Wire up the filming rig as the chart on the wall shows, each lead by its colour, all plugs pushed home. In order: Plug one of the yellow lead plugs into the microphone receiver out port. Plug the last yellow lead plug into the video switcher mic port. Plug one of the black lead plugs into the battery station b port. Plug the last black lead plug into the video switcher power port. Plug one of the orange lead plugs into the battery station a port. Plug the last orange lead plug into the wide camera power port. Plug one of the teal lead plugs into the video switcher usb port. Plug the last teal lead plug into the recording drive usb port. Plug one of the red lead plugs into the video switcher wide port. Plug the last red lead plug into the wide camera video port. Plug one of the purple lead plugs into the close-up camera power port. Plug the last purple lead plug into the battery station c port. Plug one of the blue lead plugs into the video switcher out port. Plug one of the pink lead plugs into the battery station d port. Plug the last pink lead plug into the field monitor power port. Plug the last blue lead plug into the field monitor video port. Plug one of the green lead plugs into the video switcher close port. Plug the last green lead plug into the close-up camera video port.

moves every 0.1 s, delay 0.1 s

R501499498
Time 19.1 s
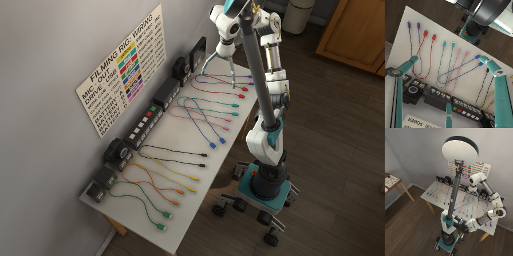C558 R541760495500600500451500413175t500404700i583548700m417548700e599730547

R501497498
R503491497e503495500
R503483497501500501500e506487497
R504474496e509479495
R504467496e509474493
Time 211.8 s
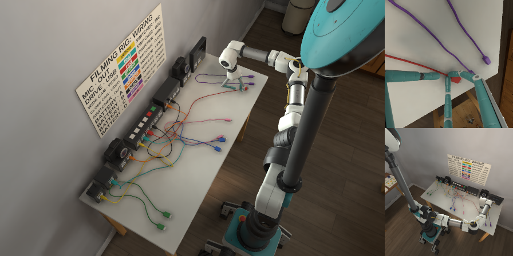C558 R577834533537593506591463516015t500471667i506501699m494501699e629748489

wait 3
R501499498
R501497498
R501494498
R501489498500498500500
R501483498501495500500
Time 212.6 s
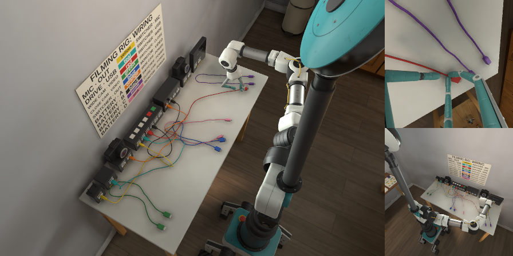C558 R577834532537593506591463516015t500471667i506501699m494501699e629748488

R503476498501487500500
R507473498500477500500
R511471498500463500500
R514472498500450500500
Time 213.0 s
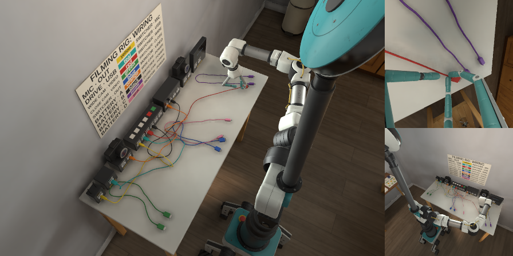C558 R578827533535593513588463531015t500471667i506501699m494501699e636750487

R516475500500441499500
R517479502500436499500
R516485505501434499500e552540469
R515489508501433499500e549542466
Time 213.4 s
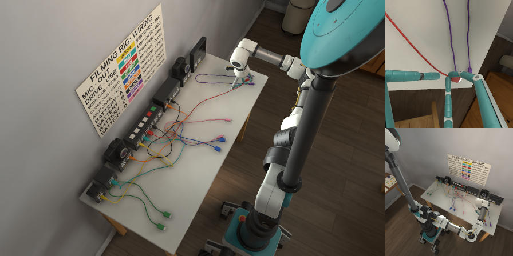C558 R582820534520593530552463577015t500471667i506502699m494501699e653760479

R512493511501432499500e543539466
R509496512501432499500e536532468
R502497509501436500500e525525475
R494498503501442500500e515515484
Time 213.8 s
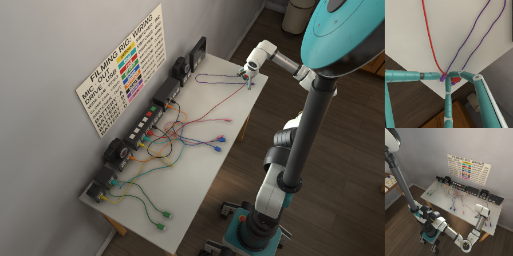C558 R583818539495593537486463592015t500471667i506502699m494501699e665771469

R481498490501453500500e506507493
R468498476501465500500e499499501
R454498461501477500500e492495508
R444498449500486500500e487489514
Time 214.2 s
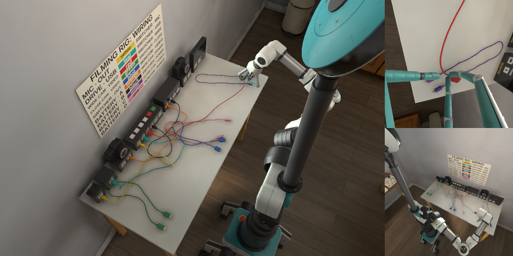C558 R576818535477593530443462573015t500471667i506502699m494501699e666772468

R437499444500491500500e477483521
R433499442500494500500
R431499442499495500500
R430500442499495501500
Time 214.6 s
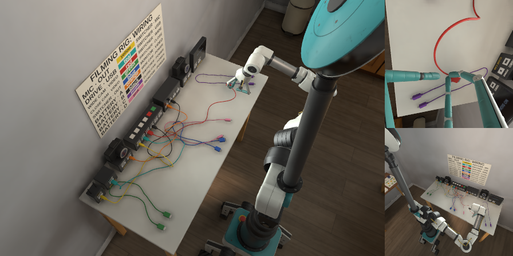C558 R556818518475593528436462567015t500471667i506502699m494501699e657764476

R430500442499495501500
R431500441499495501500
R432499440500495501500
R433499440500495501500
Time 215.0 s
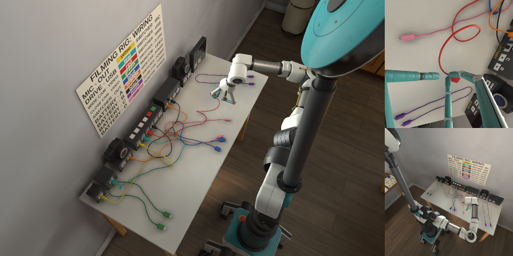C558 R533818500473593526433462564015t500471667i506502699m494501699e639751486

R435499438500495501500e424457515
R437499436499495500500e421457510
R441499433499495500500e420461504
R444499431499495500500e419469498
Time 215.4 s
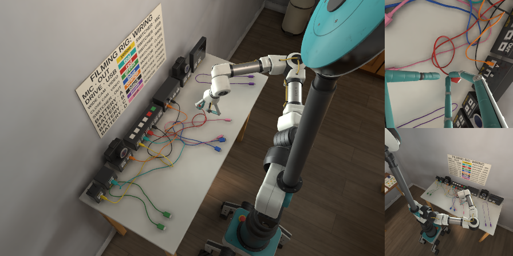C558 R515818483472593525430462560015t500471667i506502699m494501699e619740490

R447500429500495501500e420473492
R448499428500494501500e419477486
R450500426500494501500e420482481
R451500425499495501500e422485476
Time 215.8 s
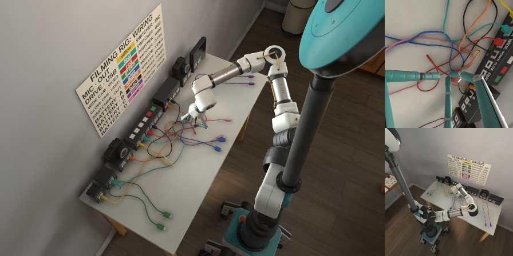C558 R495819458471593524426462556015t500471667i506502699m494501699e585727486

R451500424499495501500
R451499424499495501500
R450499425500495500500
R449500427500495500500e430497457
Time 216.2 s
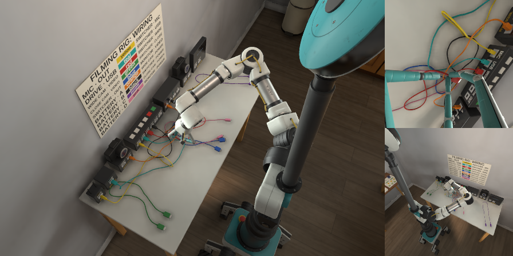C558 R481819437469593522424462553015t500471667i506502699m494501699e565724478

R447500428500495500500
R446499429499495501500
R446499431500495501500
R446501435499495501500
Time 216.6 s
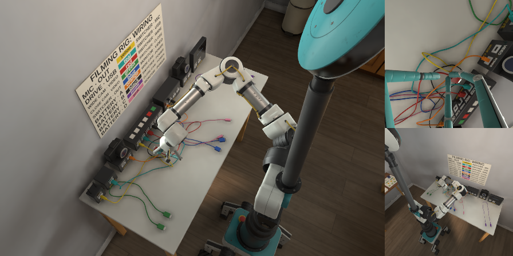C558 R461819412469593520421463548015t500471667i506502699m494501699e538724458

R448503445500496501500
R453505457500496501500
R467504473
hold
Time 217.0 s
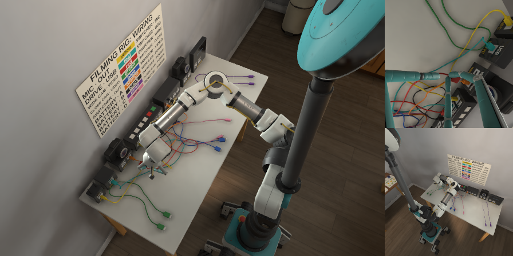C558 R445820395468593519418463545015t500471667i506502699m494501699e525729444

R494500495
hold
hold
hold
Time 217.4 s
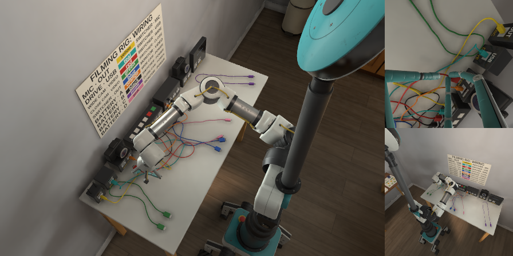C558 R442821393467593518418463544015t500471667i506502699m494501699e524730443

hold
R493502498
R486505499499500500500
R484508499
R487507501
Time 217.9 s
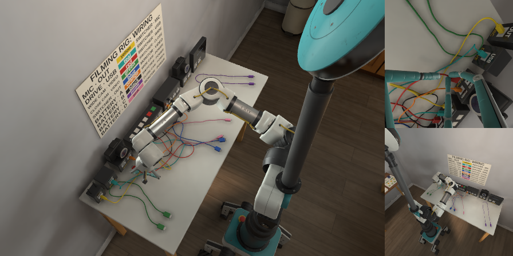C558 R439823393467593517418463544015t500471667i506502699m494501699e523732441

R492504501
hold
hold
hold
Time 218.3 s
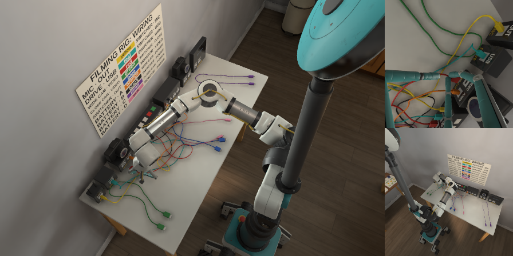C558 R437824393467593517418463544015t500471667i506502699m494501699e522733441

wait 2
R496500502501497502500
R492502506502495503500e501500502
R488503509503493504500
R487503510503493504500
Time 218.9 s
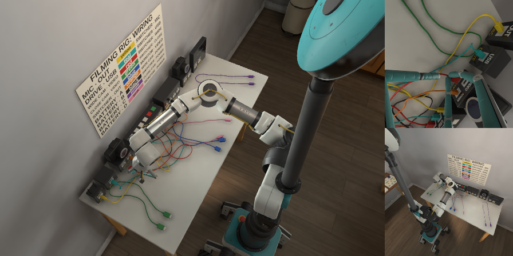C558 R434825395464592517417460540015t500471667i506502699m494501699e523733441

R489502508502494503500
R492502505501497502500
R495501503
R496501502
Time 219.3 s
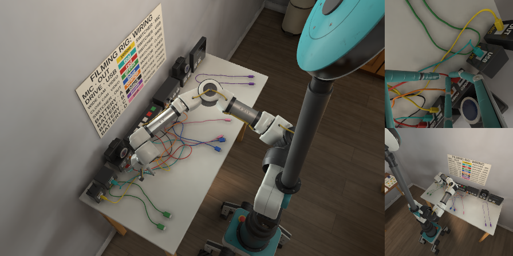C558 R431825397461591517417458536015t500471667i506502699m494501699e523733442

R497500501
R498500501
R498499500
R498499500
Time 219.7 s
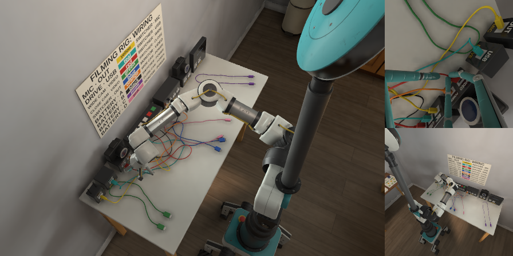C558 R430826398461591517417458535015t500471667i506502699m494501699e523734442

R497499500
R497498501
hold
hold
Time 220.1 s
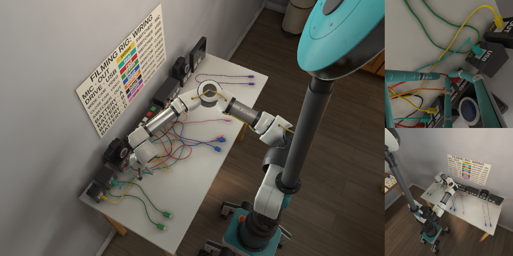C558 R429826398461591517417458535015t500471667i506501699m493500699e523734442

R498499500
hold
hold
hold
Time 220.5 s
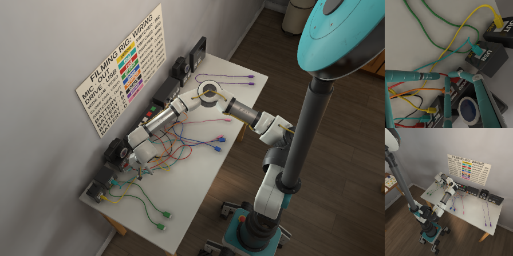C558 R429826398461591517417458536015t500471667i506501699m493499699e522734442

R497498501
R495498502
R494498502
R493499503
R492499503
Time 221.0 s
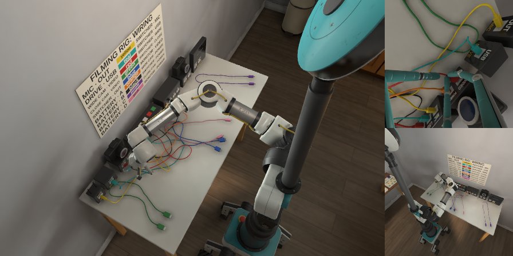C558 R428825399461591517417458536015t500471667i506499699m493497698e522735441

R491499503i495506499m506508500
R491498504500501501500i493510498m509513499
R490498504i491513498m509513499
R489498505i489512498
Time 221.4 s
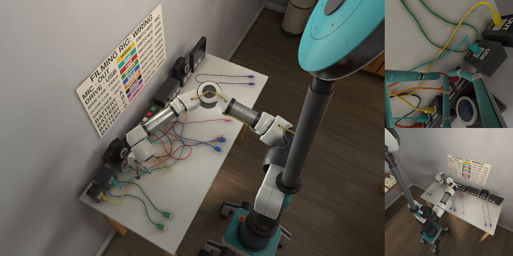C558 R427825399462591517416458536017t500471667i507497698m494495697e522735441

R489498505501501501500i487511498m509514500
R488497506i486510499m509513501
R488497506
hold
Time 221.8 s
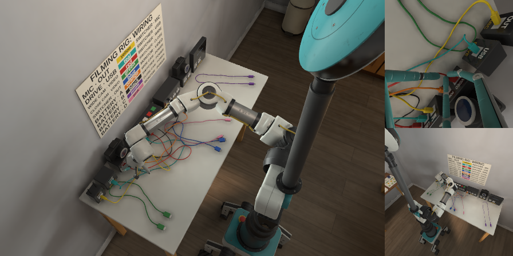C558 R426825399462591517417458536018t500471667i505496697m492493697e521736440

R491499506
R496500503
R502501501
R507502499
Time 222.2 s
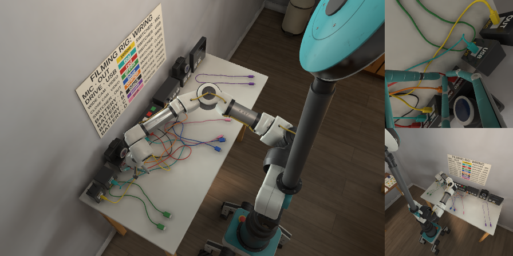C558 R426825399462591517417458536019t500471667i505495697m492492698e521736440

R509502497
R508502497
R506501497
Ri496495497m508498496
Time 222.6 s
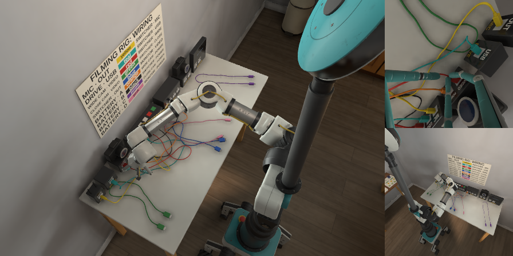C558 R429826398461590517417457536017t500471667i505506700m492504700e522735441

Ri494489495m512494494
Ri492485493m514491493
Ri488485492m516491492
Ri485489493m517492492
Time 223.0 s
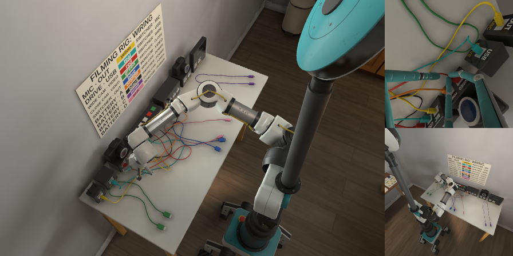C558 R429826399461590518417457537014t500471667i506500698m495502698e522735441

Ri483492493m518494493
Ri499498496m498504499
Ri507503498m491509500
Ri509504498m490510501
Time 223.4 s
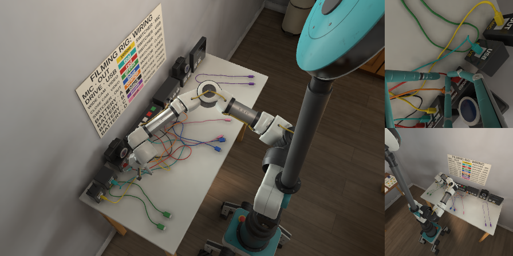C558 R429826399461590518417457537014t500471667i506498696m495501697e522735441

Ri508506503m489508503
Ri501505503m497501502
Ri498503503m502497502
hold
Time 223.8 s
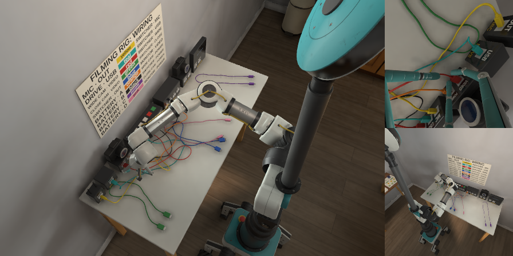C558 R429826398461590518417457536029t500471667i514504698m484510699e522735441

Rm503498500
R501499499i499500500
Ri499501500
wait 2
Ri500500501
Rm501501500
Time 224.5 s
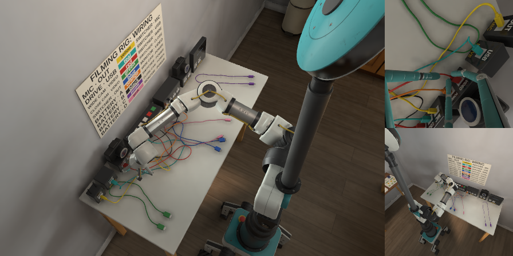C558 R429826398461590518417457536024t500471667i512506700m488506700e522735441

R501497499
R502495498
R505489496
R508484495500501500500
R516478496500503500500
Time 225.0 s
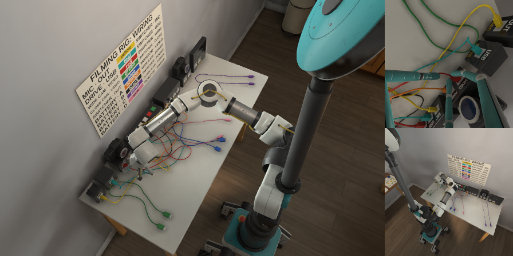C558 R430824398461590518417457537024t500471667i512506700m489507700e523733442

R524476499500507500500
R535477506500513500500
R545481513500519500500
R554487521500526500500
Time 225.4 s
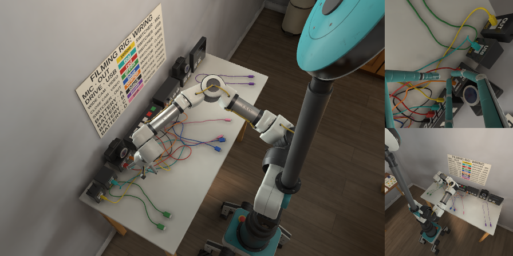C558 R438818399462590521421457544024t500471667i512506700m489507700e525728444

R560492527500530499500
R563495531500533499500e520483517
R564497533500534499500e521483517
R565498534500535499500e523486520
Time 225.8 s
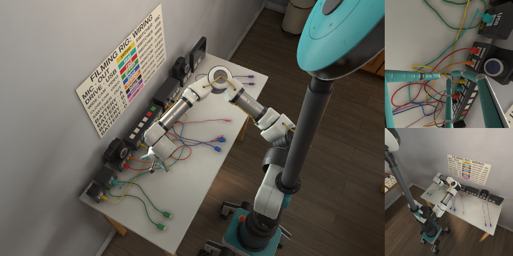C558 R457815408471590531439457567024t500471667i512506700m489507700e532721449

R564497534500536499500
R564498535501536499500
R564498535501535499500
R564498535501535499500
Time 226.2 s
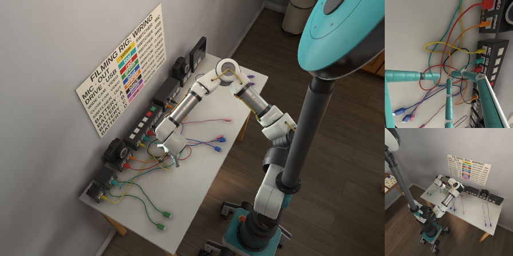C558 R481815422487590541473457586024t500471667i512506700m489507700e542717458

R564497535500535499500
R563497536500535499500e536499529
R563497537500535499500e540499529
R563497537501535499500
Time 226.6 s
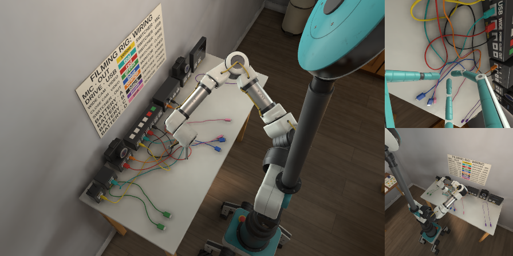C558 R502814434503591542507458590024t500471667i512506700m489507700e553716467

R564497538501535499500
R564498537500535499500
R563498538500534499500
R559497535500532499500e558511527
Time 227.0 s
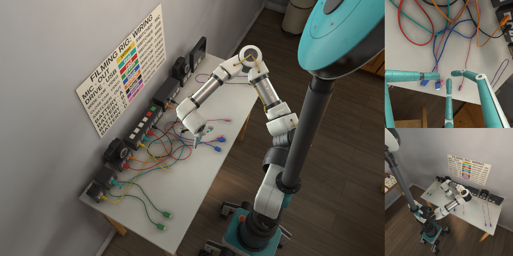C558 R521814445517591539537458583024t500471667i512506700m489507700e565717475

R552498531501528499500e554510522
R540498523501522499500
R528498516501516499500
R516498509
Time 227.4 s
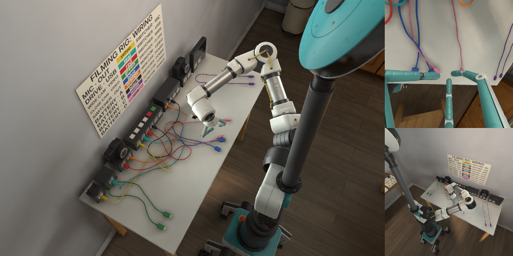C558 R538814455528591532559458568024t500471667i512506700m489507700e583720483

hold
hold
hold
R500499499500500500500
hold
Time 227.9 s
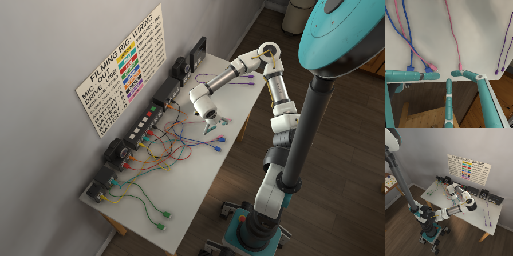C558 R541813456530590531563457565024t500471667i512506700m489507700e587721484

B500498500
B500491500
R501499499 B500480500
B500468500
B500458500
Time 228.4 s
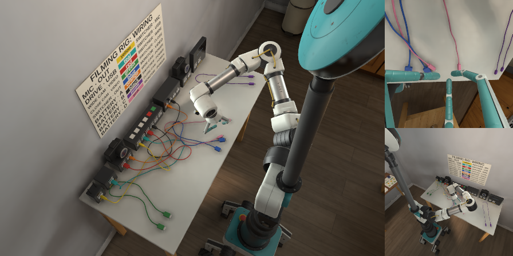C558 R542813459531590531563456565024t500471667i512506700m489507700e589721488

B500450501
B501444501
B501439500
B500435500
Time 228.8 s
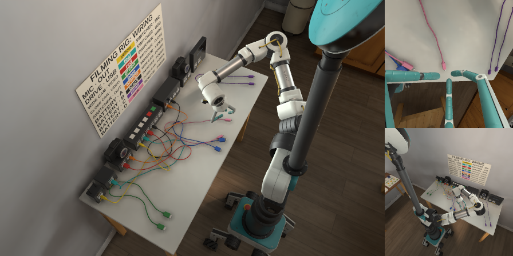C558 R551813477530590531563457565024t500471667i512506700m489507700e599722506

B500432500
B500432500
B500433500
B500435500
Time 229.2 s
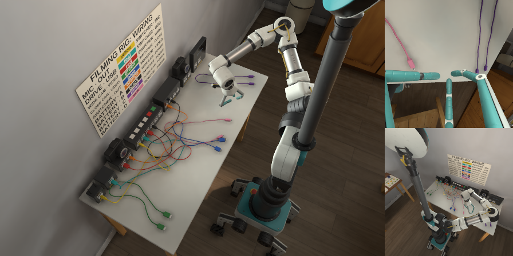C558 R566814506530590530563457565024t500471667i512506700m489507700e615722536

B500439500
B500446500
B500454500
B500463500
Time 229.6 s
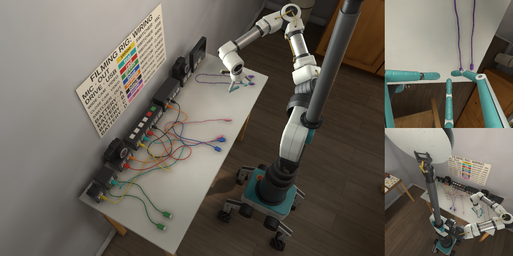C558 R578814528530590530563457565024t500471667i512506700m489507700e624721557

B500473500
B500483500
hold
hold
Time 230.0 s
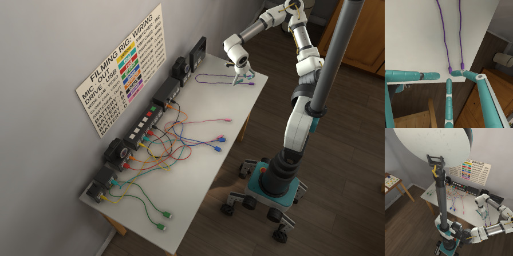C558 R582813536530590530563457565024t500471667i512506700m489507700e627721563

hold
hold
hold
R502500501 B500500500
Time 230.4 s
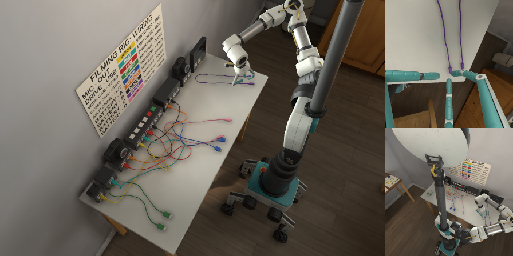C558 R582813535530590531563457565024t500471667i512506700m489507700e628721563

R502501500500504500500
R503503499500509501500
R505507499499519501500
R508511500499528502500
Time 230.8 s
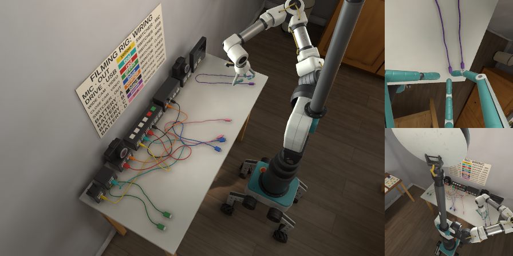C558 R583814535532590529566457561024t500471667i512506700m489507700e629722564

R510515501498537503500
R512517502499542503500
R513517501499543503500
R513515501500539503500e529527510
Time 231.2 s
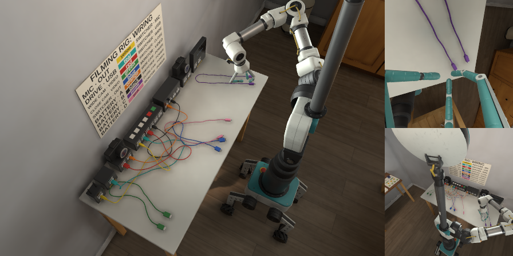C558 R586819535537592513586460531024t500471667i512506700m489507700e635729567

R511512500500531502500
R508508500500522502500
R505504499500513501500
R502501499
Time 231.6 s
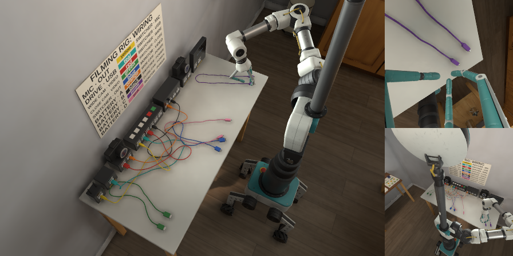C558 R589823535538593500593462501024t500471667i512506700m489507700e641734569

hold
hold
hold
R499503505500501500500
R497509512
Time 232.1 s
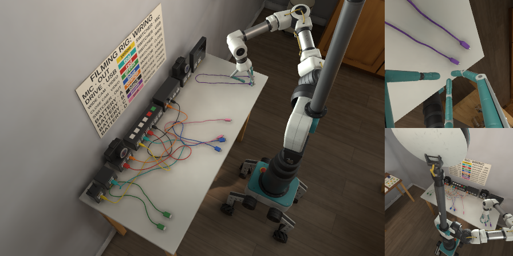C558 R589824535537593499593463498024t500471667i512506700m489507700e642735569

R495516521500502500500
R494521526500503500500
R495521523
R498520515e503517503
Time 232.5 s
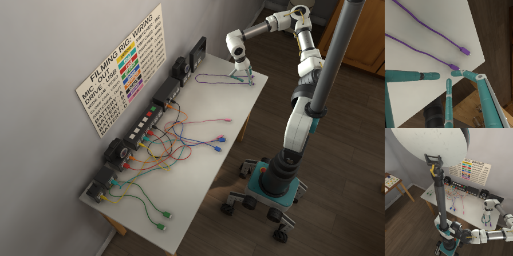C558 R588829541538593498593462495024t500471667i512506700m489507700e642737570

R500515507
R502511502
R502505500
R503502498
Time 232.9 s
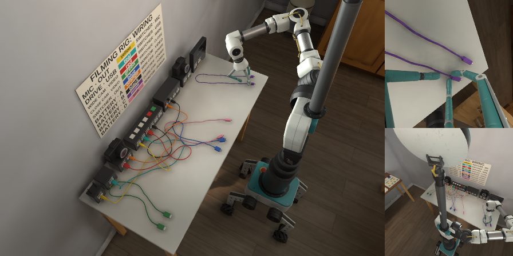C558 R588834544537593497593462495024t500471667i512506700m489507700e643741570

hold
hold
hold
Ri500501500
Ri499501499
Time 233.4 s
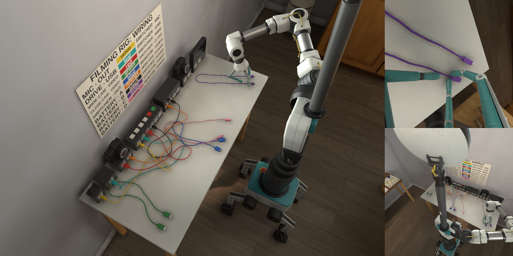C558 R588835544537593497593463495024t500471667i512506700m489507700e643741570

hold
R501499499
hold
Ri501500501
hold
Rm499499500
